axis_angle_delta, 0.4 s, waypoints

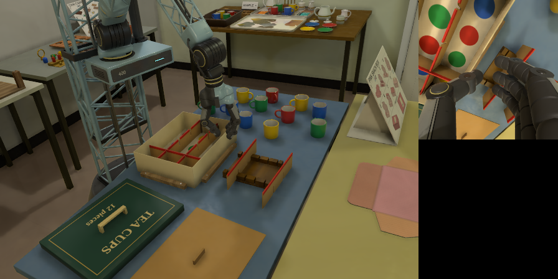R 749 -28 138, 6 7 -100, 68 73 10, 17, tips 0 -21 175, 30 19 178, 0 19 178, -30 19 178. Base. Camera 1525 -777 767, -64 56 -52, 69 72 -8

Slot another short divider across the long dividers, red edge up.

position: 6.0 6.1 -1.3; rotation: 0.00 0.00 -1.00 25.6; gripper: 1.7; thumb: 0.0 0.0 0.0; index: 0.0 0.0 0.0; middle: 0.0 0.0 0.0; ring: 0.0 0.0 0.0
base: 0.0 0.0 0.0
